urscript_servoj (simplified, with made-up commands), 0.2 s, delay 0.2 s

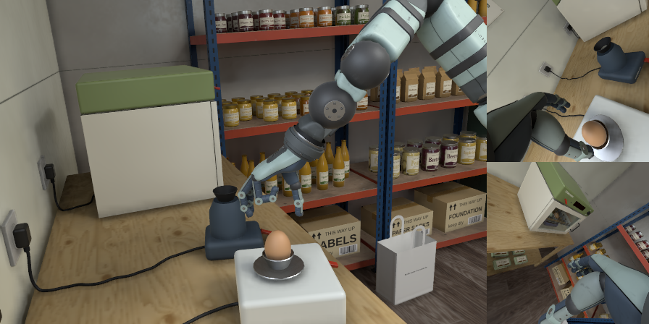R joints 153 -2 65 79 69 -30 -9, 489 28 1236, 0 0 -100, 100 0 0, 81, tips 13 -10 103, 18 89 104, 3 90 105, -11 90 102. L joints 145 8 -79 115 -50 -3 -7, 345 555 1067, 0 0 -100, -81 -58 0, 70, tips 13 2 105, 20 -81 105, 6 -81 105, -8 -34 56. Torso joints 740. Camera -106 1023 1349, 71 -64 -29, -68 -73 -6
right: servoj([2.6687, -0.0382, 1.1324, 1.3866, 1.2048, -0.5252, -0.1488])
right: rq_move(0)
right: set_thumb([0.013, -0.010, 0.103])
right: set_index([0.018, 0.089, 0.104])
right: set_middle([0.003, 0.090, 0.105])
right: set_ring([-0.011, 0.090, 0.102])
left: servoj([2.5239, 0.1431, -1.3768, 2.0077, -0.8808, -0.0495, -0.1169])
left: rq_move(33)
left: set_thumb([0.013, 0.002, 0.105])
left: set_index([0.020, -0.081, 0.105])
left: set_middle([0.006, -0.081, 0.105])
left: set_ring([-0.008, -0.034, 0.056])
set_torso([0.740])

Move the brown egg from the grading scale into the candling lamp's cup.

right: servoj([2.6684, -0.0392, 1.1320, 1.3852, 1.2047, -0.5256, -0.1492])
left: servoj([2.4946, 0.1817, -1.3497, 2.0196, -0.8689, 0.0072, -0.1415])
left: set_index([0.020, -0.080, 0.105])
left: set_middle([0.006, -0.080, 0.105])
left: set_ring([-0.008, -0.034, 0.055])
